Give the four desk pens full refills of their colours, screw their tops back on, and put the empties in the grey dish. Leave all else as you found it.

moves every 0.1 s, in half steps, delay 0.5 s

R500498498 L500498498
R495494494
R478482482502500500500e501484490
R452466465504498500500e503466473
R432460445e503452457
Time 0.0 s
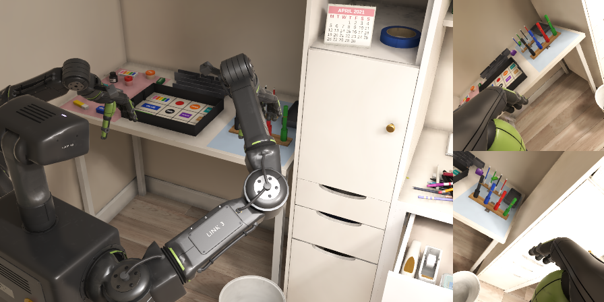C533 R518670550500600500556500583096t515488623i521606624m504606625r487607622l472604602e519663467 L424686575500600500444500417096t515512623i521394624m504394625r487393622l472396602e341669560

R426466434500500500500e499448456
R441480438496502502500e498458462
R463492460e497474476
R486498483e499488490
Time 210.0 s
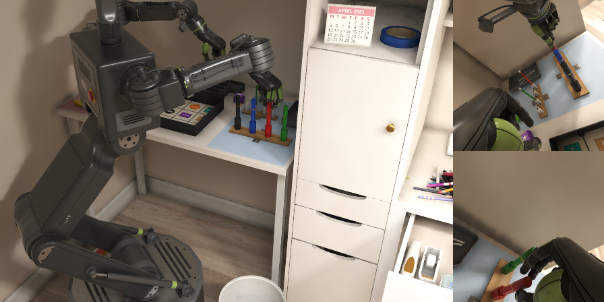C533 R537712658501600500572500431021t515529625i523565626m506565626r490540564l479539558e518645604 L488700708500600500403500526008t515470624i515437625m507457574r491460566l479461559e396661743

R500496498502566498500
R500492500502526498500
hold
hold
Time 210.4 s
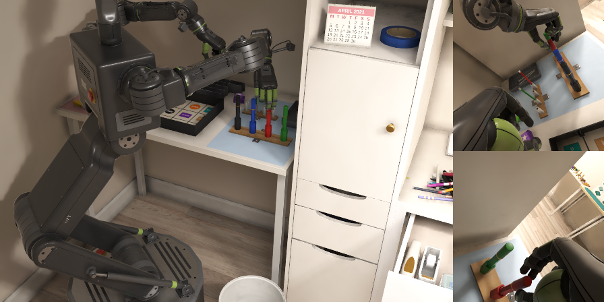C533 R536713658499600500492499400021t515529625i523565626m506565626r490540566l479539559e511651616 L488700708500600499403500526008t515470624i515437625m507457574r491460566l479461559e396661743

hold
hold
hold
hold
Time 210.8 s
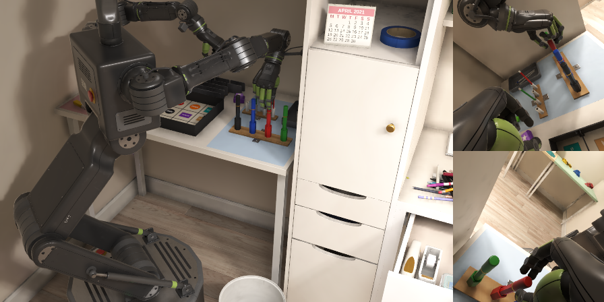C533 R537712658500600499454500411021t515529625i523565626m506565626r490540566l479539559e508652620 L488700708500600499403500526008t515470624i515437625m507457574r491460566l479461559e396661743

Rt500506500i500494500m501495500
R498500496500496500500
Rt500506500i500494500m500494500
R500498496500496500500t500504499i500498499m500498499
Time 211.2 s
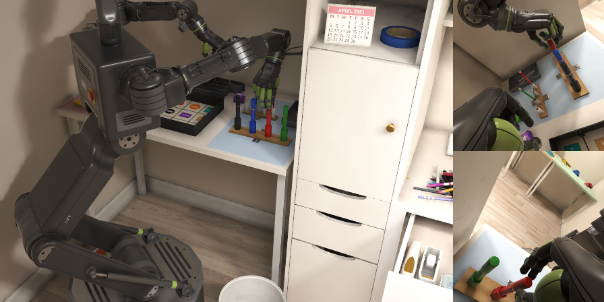C533 R537713658500600499455500411021t515529625i523565626m506565626r490540566l479539559e508652620 L488700708500600499403500526008t515470624i515437625m507457574r491460566l479461559e395661743

R500496496500494500500t500510497i499495498m499495498r500501498l500500499
R498498496500484500500t501516494i499492497m499493496r500500497l501500497
R497500494500444500500t501517493i499491497m499492496e516490478
R497498494500402500500t501517494m500492497r500500497l501500497e532488458
R500496496502382500500m500494498r500500497
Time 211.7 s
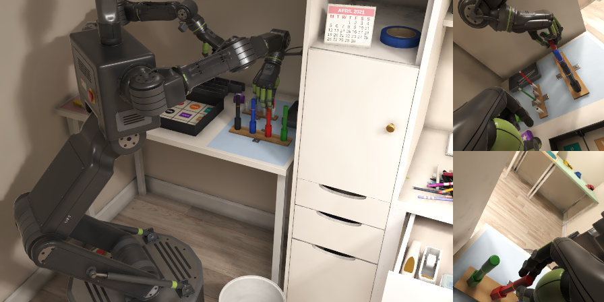C533 R537713658500600499457499410010t515534625i524559626m506559626r490540566l479539559e508652620 L488700708500600499403500526008t515470624i515437625m507457574r491460566l479461559e395661743

R500496496502380500500l500500498
R500498496500380500500i498492497r499500497l500500498
R500498498498380500500
R500498498500380500500r500501497l500501498
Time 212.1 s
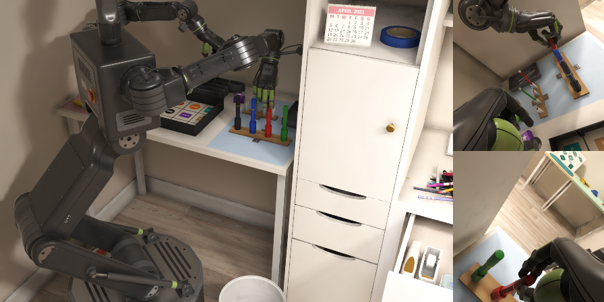C533 R536713658500600499495499400006t515536624i524557625m506557624r491540563l479539556e511649615 L488700708500600499403500526008t515470624i515437625m507457574r491460566l479461559e395661743

R500498498500380502500
R498498496500380502500
R498498496500380500500t501515494r500501499l500501499
R498498498502380500500
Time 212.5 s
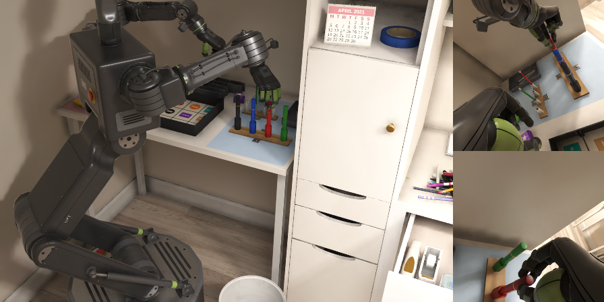C533 R537713658500600500575500434006t515537624i524557625m506557625r490540559l479540554e517640603 L488700708500600499403500526008t515470624i515437625m507457574r491460566l479461559e395661743

R500498498502384502500
R500498496502400502500t501516494r499501499l500501499
R500498498502418500500
R500498498500428502500
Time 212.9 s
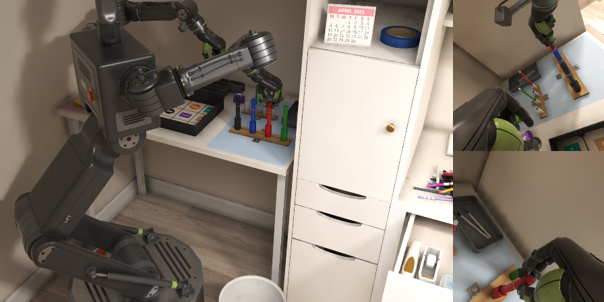C533 R536713658500600499598500518006t515537624i524557625m506557625r490541557l479541552e522635583 L488700708500600499403500526008t515470624i515437625m507457574r491460566l479461559e396661743

R500498498500448502500
R500496500502476500500
hold
hold
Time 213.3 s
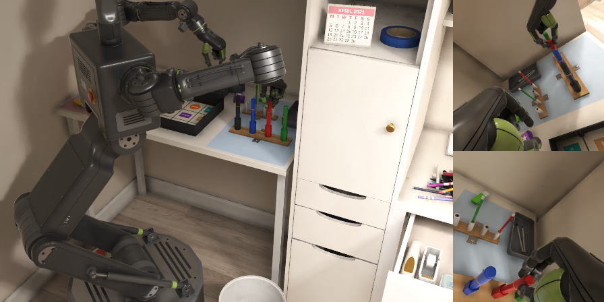C533 R536713658501600500560500580006t515537624i524557625m506557625r490542556l478542551e524637566 L488700708500600500403500526008t515470624i515437625m507457574r491460566l479461559e395661743

R500498498
hold
R500498498500502500500t501512496i499494498m500495498r500501500
R500498498500508500500t500503499i500498499m500499499r500501500
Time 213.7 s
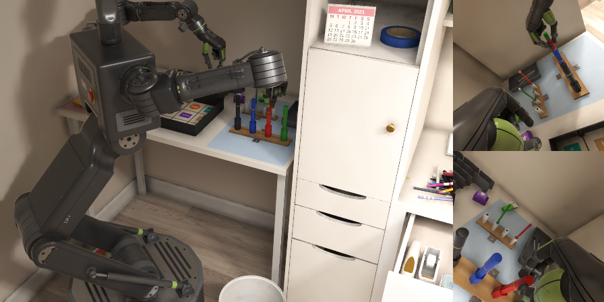C533 R536712658500600500539500592006t515537624i524557625m506557625r490542556l478542551e524638564 L488700708500600500403500526008t515470624i515437625m507457574r491460566l479461559e395661743

R500498498500522500500t500499500i500501500m500501500r500499500
R498500498498550500500t500497500i500504500m500503500r500499500e506518513
R498498498498574500500t500495500i500506500m500505500
R500498500500590500500t500494500i500506500m500506500r500499502l500499501
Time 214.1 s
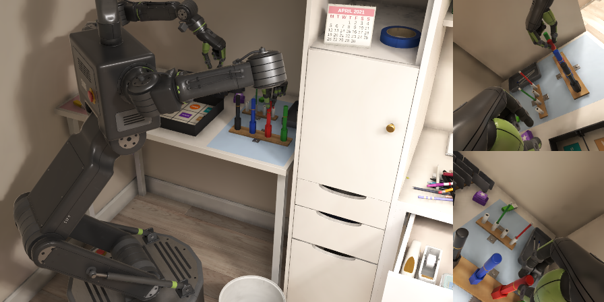C533 R536712658500600500540500592006t515537624i524557625m506558625r490542556l478542551e525638564 L488700708500600500403500526008t515470624i515437625m507457574r491460566l479461559e395661743

R500496500500604498500r500499506l500498503
R498498500500616498500l501498506
R498498500500622498500m501501500l501499503
R498498498498622500500r500500502l501498503
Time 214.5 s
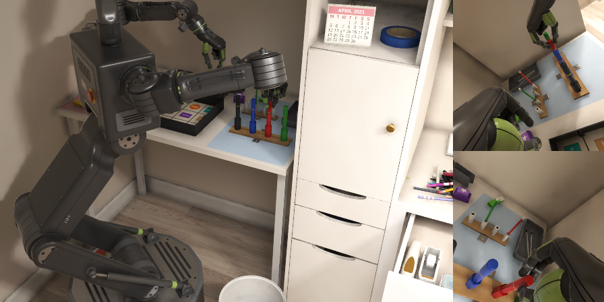C533 R536713658499600499568501573013t515533624i524562625m506561625r490542556l478542551e525640567 L488700708500600500403500526008t515470624i515437625m507457574r491460566l479461559e395661743

R498498496498622500500r500500502l501499503
R498498496498620500500r500500502l500500503
R498500496498620500500r500500502l500500502e467528582
R498500496500620500500r500500502e463518581
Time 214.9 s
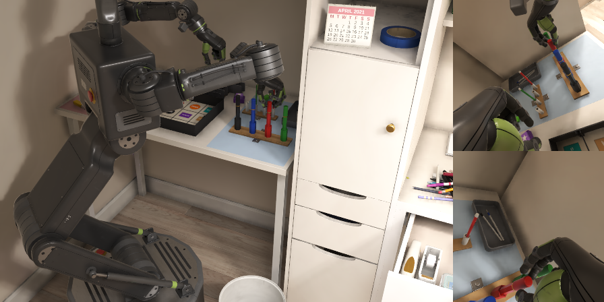C533 R537712658500600501600500500022t515529624i524565625m506565625r490541562l479540556e523640585 L488700708500600500403500526008t515470624i515437625m507457574r491460566l479461559e395661743

R498496498500620498500
R498494498500602498500
R500500496500556500500
hold
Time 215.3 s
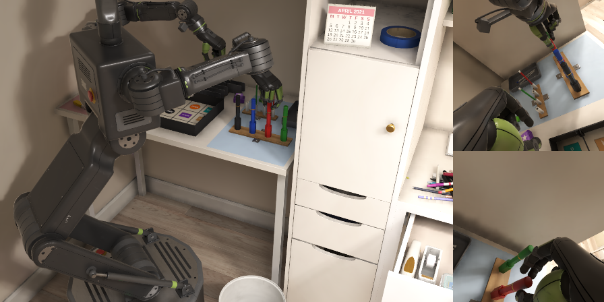C533 R537713658500600500562500422022t515528624i524565625m507566625r490541565l479539559e518646604 L488700708500600500403500526008t515470624i515437625m507457574r491460566l479461559e396661743

hold
hold
hold
hold
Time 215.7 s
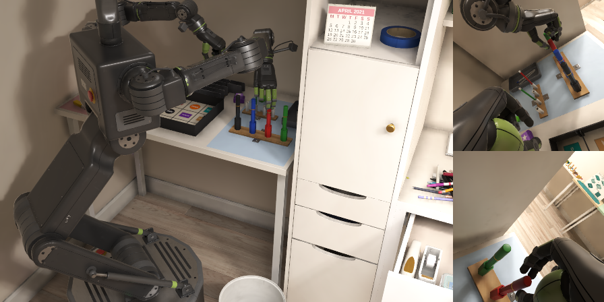C533 R536713658500600499498499400022t515528624i524565625m507566625r490540566l479539559e512651614 L488700708500600499403500526008t515470624i515437625m507457574r491460566l479461559e396661743

hold
R500498498
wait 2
R500498496t500503500i499498500m500497500
R500496496500498500500t500504500i499496500m500496500
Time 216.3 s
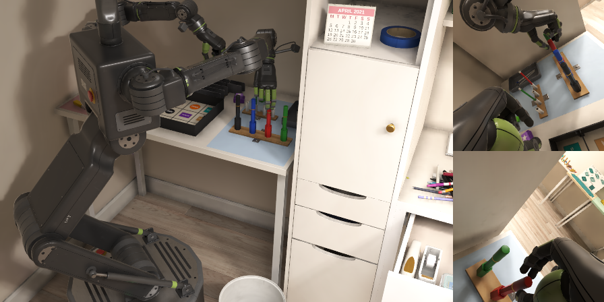C533 R537713658500600500498500400022t515528624i524565625m507566625r490540566l479539559e512651614 L488700708500600499403500526008t515470624i515437625m507457574r491460566l479461559e395661743

R500496496500496500500m500496500
R500498496500494500500t500503500i500496500m500496500
R500498496500492500500t500503500i500496500m500496500
R500498498500484500500t500503500i500496500m500496500e503504494
R500498498502446500500t501500500i500501500m499500500
R500500498502404500500t501507498i500498499m499498499r500500499l500501499
R500498496500384500500t501514496i499495498m500495498r500500497l501501498
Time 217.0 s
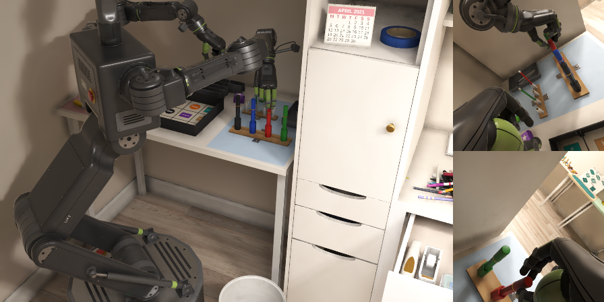C533 R537712658500600499500499400015t515532624i523562625m507561625r490540566l479539559e512651614 L488700708500600499403500526008t515470624i515437625m507457574r491460566l479461559e395661743

R498498496500380500500t501517494i499493498m500493497l501500497
R500498496500380500500r500500497l501500497
R500498496500380500500i499492497m500492496r500500497
R500496498500380500500t500515494r500500497l500500498
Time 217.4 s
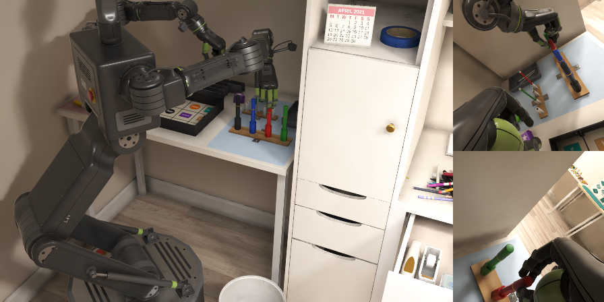C533 R537713658500600500529500404011t516533624i523560625m506558625r490540566l479539559e516647609 L488700708500600499403500526008t515470624i515437625m507457574r491460566l479461559e395661743

R500496498500380502500r500500497l500500498
R500494498500380502500i498493498l500501498
R498496496502382502500t500515495r500501497l500501498
R498494496502398500500
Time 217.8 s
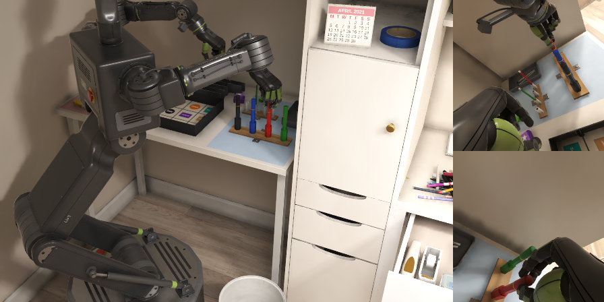C533 R537713658500600500593500463006t516536624i524558625m506557625r490540562l479539556e521639593 L487700708500600499403500526008t515470624i515437625m507457574r491460566l479461559e395661743

R500496498502418500500
R500496500500426502500r500501499l500501499
R500478500502440502500
R502454498502456500500
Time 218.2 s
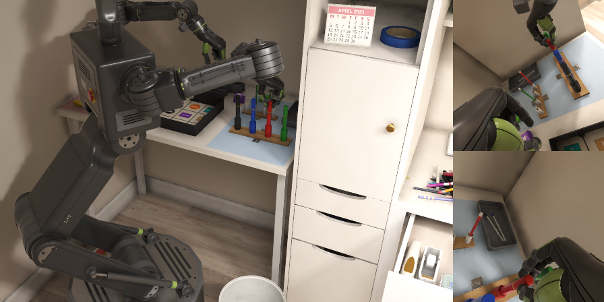C533 R537712658500600499587500549006t516536623i524558625m507558625r490540559l479540553e525639571 L488700708500600499403500526008t515470624i515437625m507457574r491460566l479461559e395661743

R500456498502474500500r499501499l500501499
hold
R498496498500498500500
hold
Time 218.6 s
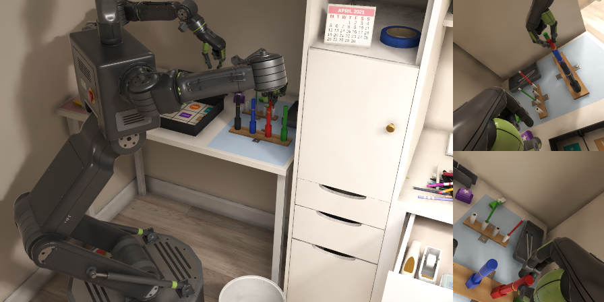C533 R536711658500600499543501590006t516536624i524557625m507558625r490542557l478541552e525640562 L488700708500600499403500526008t515470624i515437625m507457574r491460566l479461559e395661743

hold
R499482494500506500500e496486500 L507498491498500500500
R499460488500516500500e489466493 L520498480492500501500
R501458458500526500500e486468463 L538500462484498504500
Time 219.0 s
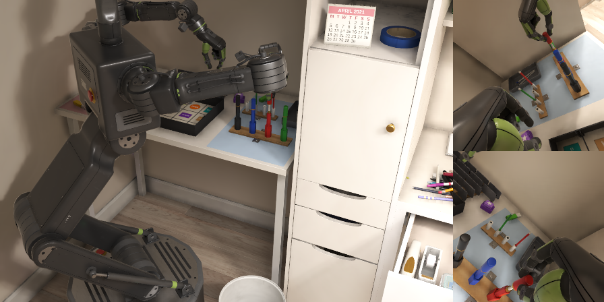C533 R537705658500600501528500596006t516536624i524557625m507558625r490543556l478542551e525639560 L488700708500600500403500526008t515470624i515437625m507457574r491460566l479461559e395661743

R505474417500532500500 L556502443477498507500
R508490388500534500500 L571504432471496507500
R507496383500534500500 L576504427469496508500
R508498386498534500500 L576504427469496508500
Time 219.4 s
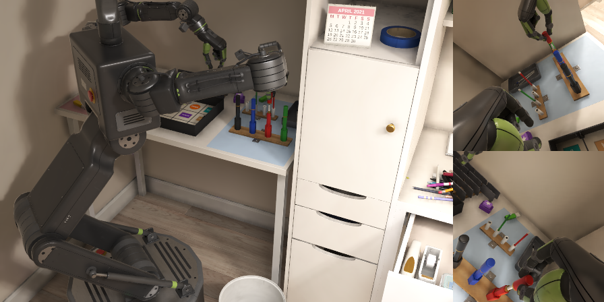C533 R537701657500600500533500594006t516536624i524557625m507558625r490543556l478542551e524636560 L490700706499600497403500526008t515470624i515437625m507457574r491460566l479461559e398661743

R506498393498534500500 L574506427469496508500
R502498413498528500500e466518431 L575506429468496506500
R501498439498518500500e473510453 L573506430468496506500e574526458
R500498468498510500500 L573508432468496506500e571524454
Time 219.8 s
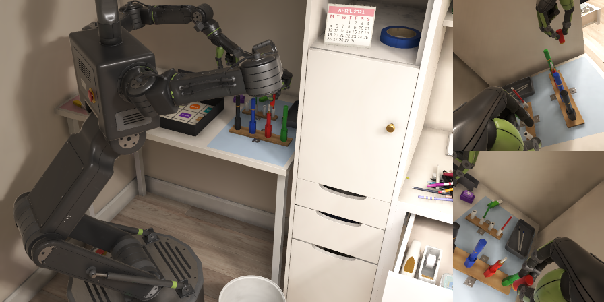C533 R538698636500600501555499583006t515536624i524557625m507558625r490543556l478542551e519635541 L504701692494597477403500524008t515470624i515437625m507457574r491460566l479461559e415665740

Rt499515495m499492497 L573510432468496506500
L566518440472496505500
L551528452474496503500
R496498500 L529534471482496502500
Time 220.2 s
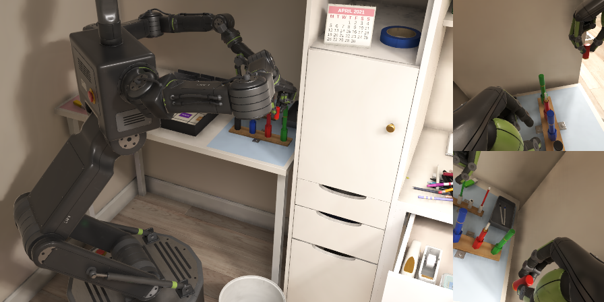C533 R539698618500600501571500570006t515536624i524557625m507558625r490543556l478542551e511639525 L520703676490588454402500521008t515470624i515437625m507457574r491460566l479461559e432671732

L511538487
L502538496
L498538500
L496526502
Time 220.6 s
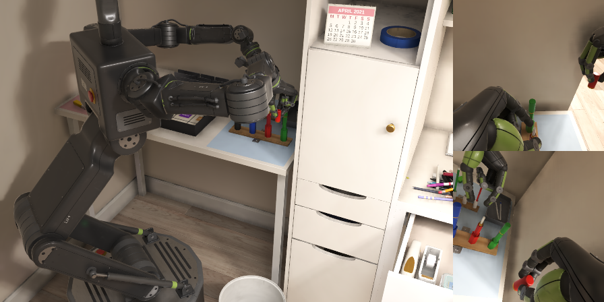C533 R540698616500600500572500569006t514537624i523557625m506558625r490543556l478542551e511639524 L535707662487576436402499519008t515470624i515437625m507457574r491460566l479461559e445678721

hold
hold
hold
hold
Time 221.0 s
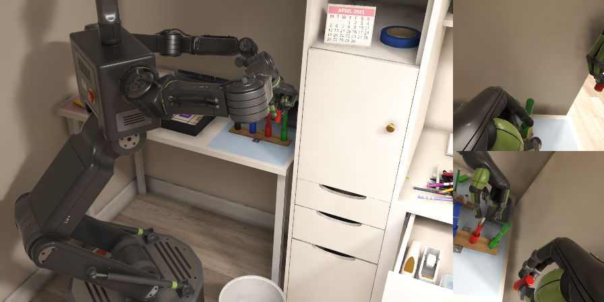C533 R539698616500600500572500569006t514537624i523557625m506558625r490543556l478542551e511639524 L537716660488574434402499518008t515470624i515437625m507457574r491460566l479461559e446683717

L498498500
R496496502 L496498502
Rt502514495m500491496
R496496502 L496496502
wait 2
L498500500t500498500i500502500
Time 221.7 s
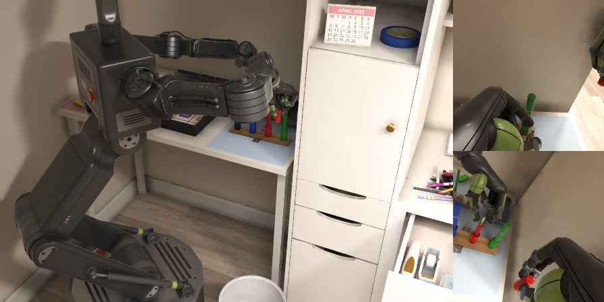C533 R539698616500600500572500569006t514537624i523557625m506558625r490543556l478542551e511639524 L537717660488574434402500518008t515470624i515437625m507457574r491460566l479461559e446684717

Lt500495500i500505500
L496500500
Lt500495500i501505500
Lt500495500i501505500
L498494500t500495500i501505500
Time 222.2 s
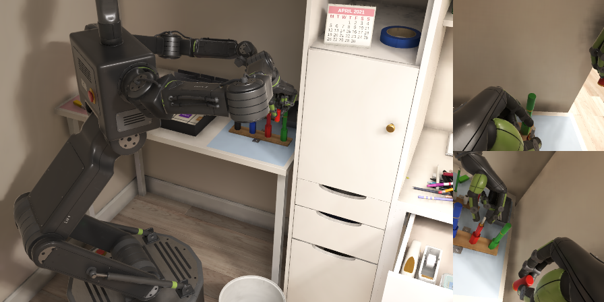C533 R539698616500600500572500569006t515536624i523557625m507558625r490543556l478542551e511639524 L536717661488574434402500518008t515469624i515437625m507457574r491460566l479461559e446684717

L498474500t500495500i501505500
L498448500t500497499i500504499e505470509
L496418500t501494497i501507497m500500498r500499498l500499498e508454513
L496398500502500500500m500500497r500500497e509444511
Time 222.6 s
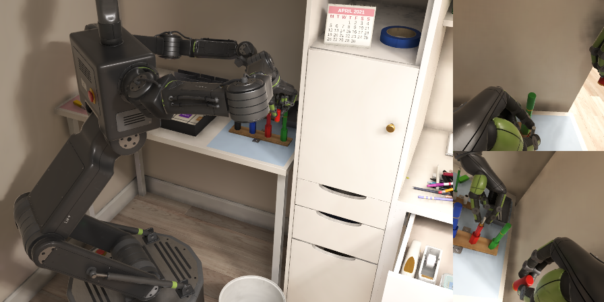C533 R539698616500600500572500569006t515536624i523557625m507558625r490543556l478542551e511639524 L536717661488574434402500518000t515464624i516443626m507457574r491460566l479461559e446684718

L498390498510500497500t500490497i501509497m500500497l501500497e513434507
L500402498522500496500m500500497r500500497l500500498e514422502
L508436503547500493500m500500497r500500497l500500498e523412489
L521476512573498488500e533408472
